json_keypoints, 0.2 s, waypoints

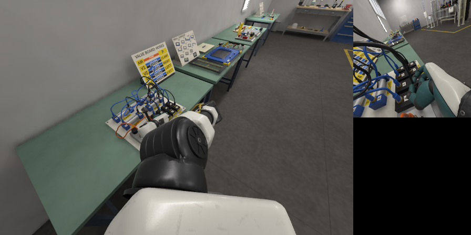R 156 -611 85, 36 -75 -55, -90 -44 1, 0, tips 19 38 104, 19 54 106, 7 45 63, -10 43 56, -22 42 51. Base. Head -85 49. Camera -5 -79 680, 6 -65 -75, -100 -9 0
{"arm": {"points": [112.8, -520.4, 150.6, 164.9, -606.6, 84.6, 146.9, -615.3, 84.7], "thumb": [18.8, 38.3, 103.7], "index": [19.4, 54.5, 105.8], "middle": [6.5, 44.8, 62.8], "ring": [-10.1, 42.8, 55.8], "little": [-21.8, 41.8, 50.8]}, "base": [0.0, 0.0, 0.000], "head": [-1.482, 0.853]}

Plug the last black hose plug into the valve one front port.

{"arm": {"points": [112.3, -521.7, 150.1, 163.8, -607.2, 82.7, 145.7, -615.8, 82.8], "thumb": [18.8, 46.3, 100.7], "index": [20.4, 48.5, 101.8], "middle": [6.5, 43.8, 66.8], "ring": [-10.1, 41.8, 58.8], "little": [-21.1, 41.0, 51.6]}}
